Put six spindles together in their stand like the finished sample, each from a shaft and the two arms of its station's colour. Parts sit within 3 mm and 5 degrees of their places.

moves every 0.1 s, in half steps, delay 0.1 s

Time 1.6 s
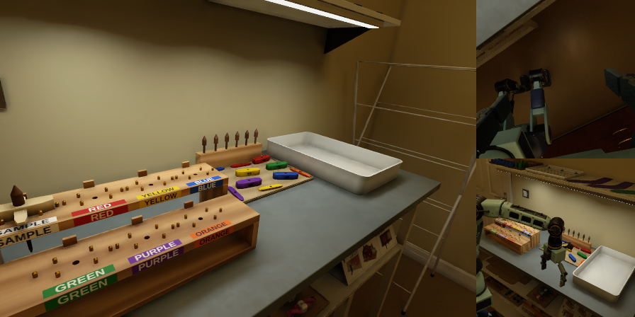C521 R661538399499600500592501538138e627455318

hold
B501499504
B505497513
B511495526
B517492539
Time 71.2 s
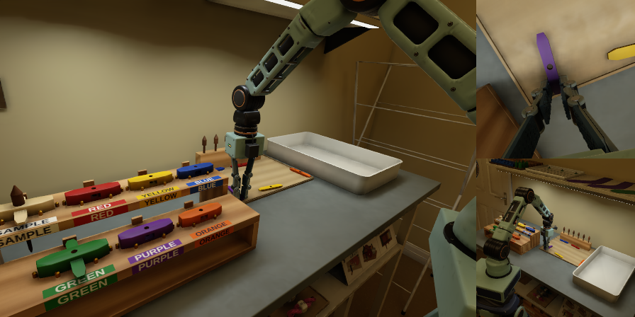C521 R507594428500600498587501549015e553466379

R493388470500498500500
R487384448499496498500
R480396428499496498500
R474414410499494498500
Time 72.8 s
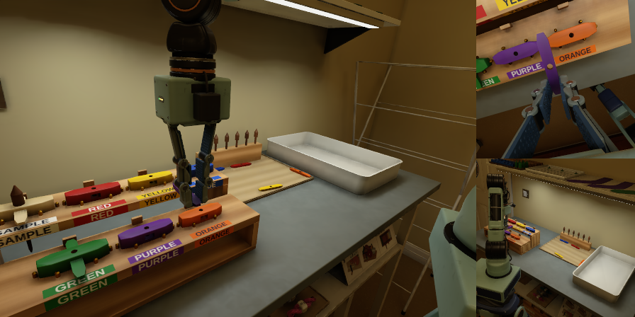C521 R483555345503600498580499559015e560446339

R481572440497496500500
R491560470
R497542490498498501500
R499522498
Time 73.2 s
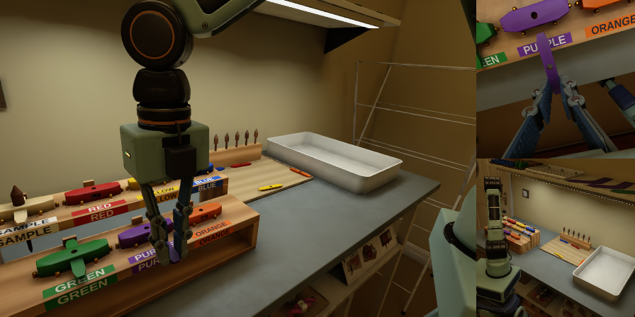C521 R479569331504600497578499562015e551452335

hold
hold
hold
R498504504501500502500
R496508508502500503500
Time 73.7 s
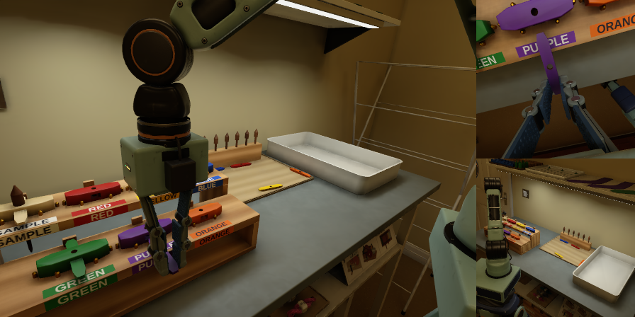C521 R478572330503600497578499562015e550453335

R492508513
R490504517501500502500
R489502515
R491500509
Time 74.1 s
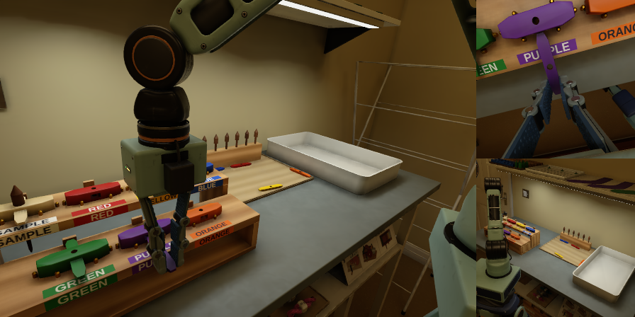C521 R477573333501600498578500562015e549453336

R494498505
R496500505
R497500507
R494500509
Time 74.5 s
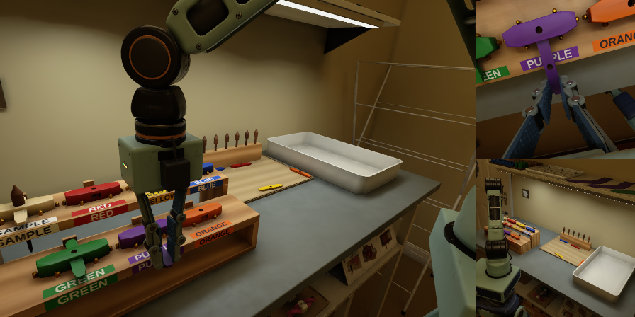C521 R475573335501600498578500562015e548454336

R486500518
R477502526
R475502533
R475500533
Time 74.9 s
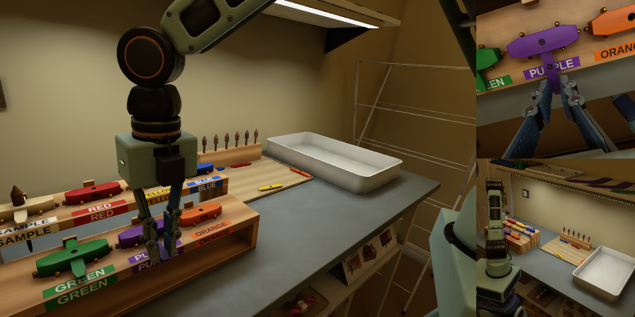C521 R473573338501600498578500562015e546456338

R480500527
R484500519
R491500509
hold
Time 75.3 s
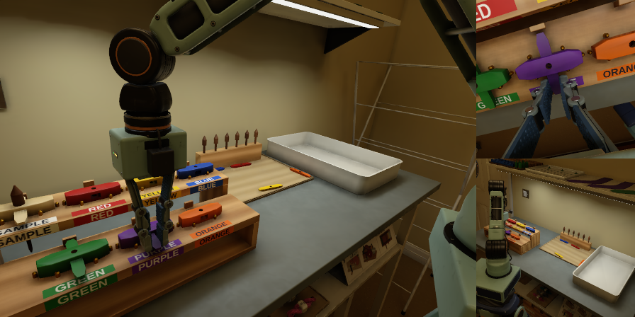C521 R468573344501600498578500562015e543459341

hold
hold
R500500500500500500510
R500500500500500500509
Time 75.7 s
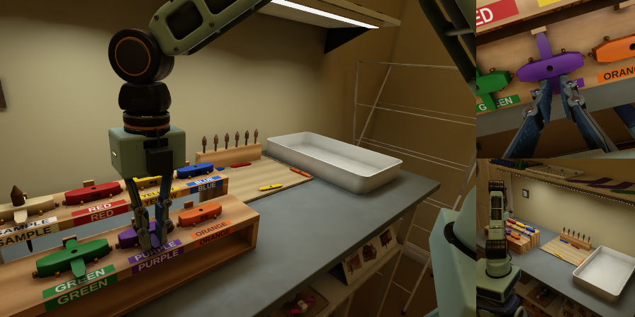C521 R468573345501600498578500562015e543459341

hold
hold
R501488502
R504468505
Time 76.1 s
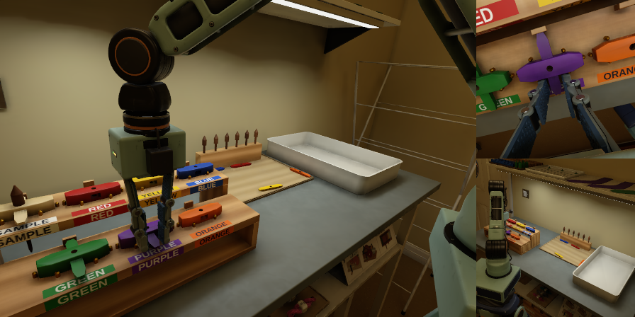C521 R468573345501600498578500562024e543459341

R519456523500500500497
R539458551
R557470575500498500500
R568484587
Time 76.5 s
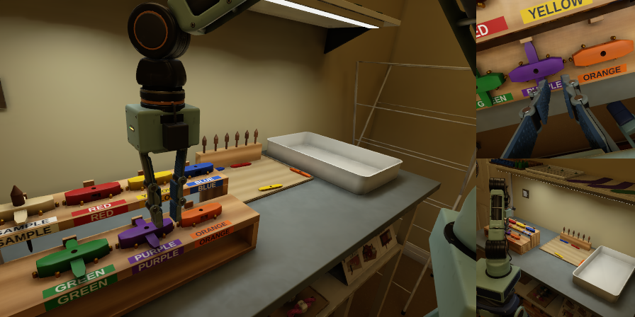C521 R473564352501600499578500563021e549454342

R572498593
R575506596
R576510598502498499500
R575512596
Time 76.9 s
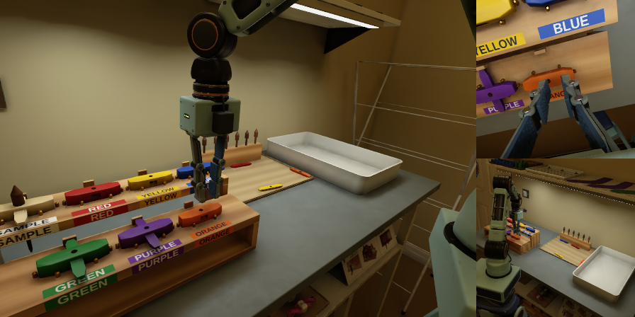C521 R489564373500600498578501563021e559448349

R574514595
R576516598
R573516598500498500500
R571516594
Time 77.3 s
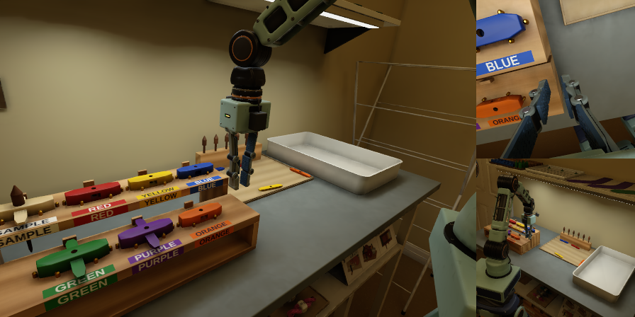C521 R504567392500600499577501564021e566446356

R575518596
R572516593502498499500
R572516593
R573516598
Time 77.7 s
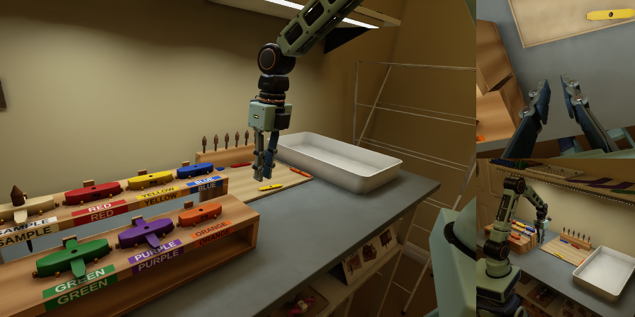C521 R522571415500600498576501565021e570447364

R574516599
R574516595
R575516596502498499500
R574516595
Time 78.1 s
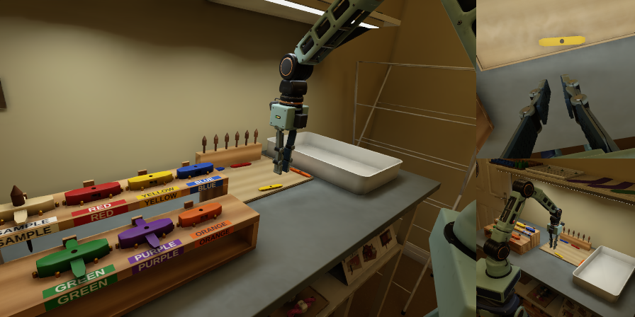C521 R536574434500600498576501565021e573451375

R572518593
R575520596
R571524594501498502500
R572526593
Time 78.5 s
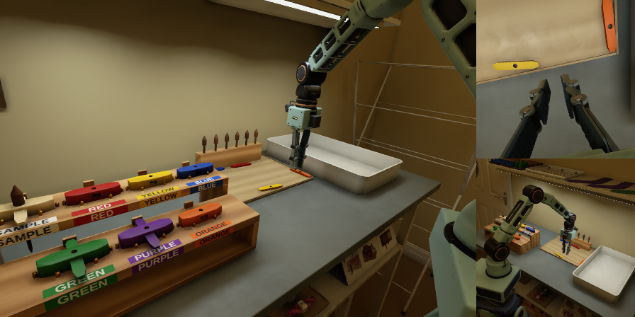C521 R554579458500600498575501566021e578458388

R569530588
R558534577502498499500
R541538557
R526538536
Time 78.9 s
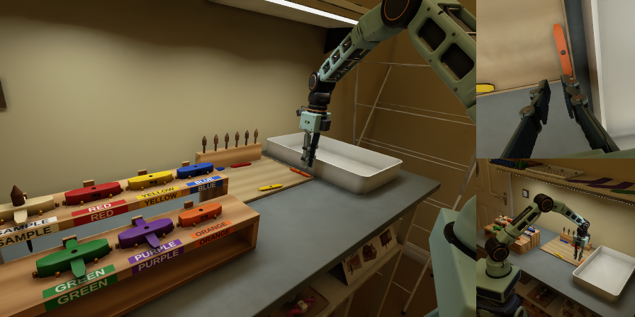C521 R568586476500600498574502567021e583469402

R513526518
R505510506
hold
hold
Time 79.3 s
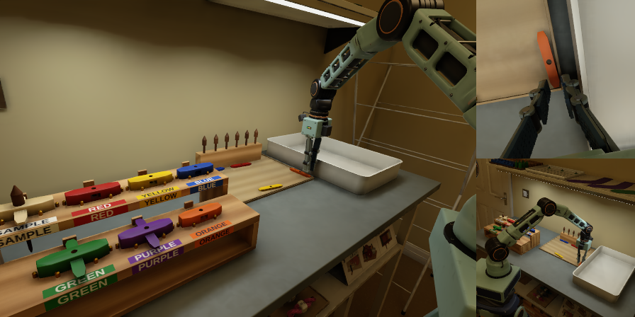C521 R571591479500600499574501567021e585474406

hold
R499500498500500500507
hold
hold
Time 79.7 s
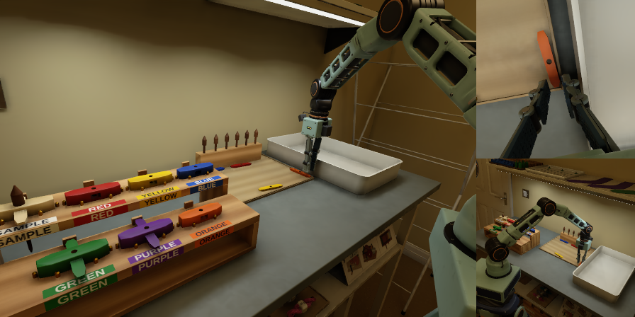C521 R571591479500600499574501567026e585474406

hold
R498506501
R497516500
R497524500500502500500
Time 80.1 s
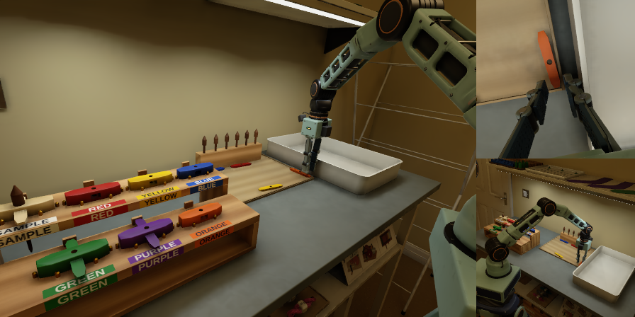C521 R571591479500600499574501567028e584474406

R497522500
R500514500
R500506500
R500502500500500500472
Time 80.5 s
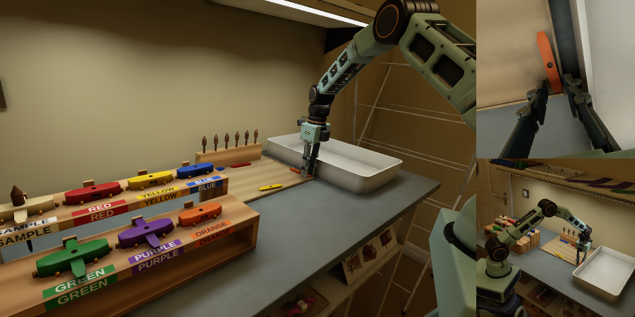C521 R570595479500600499574501567028e584476407

hold
hold
hold
hold
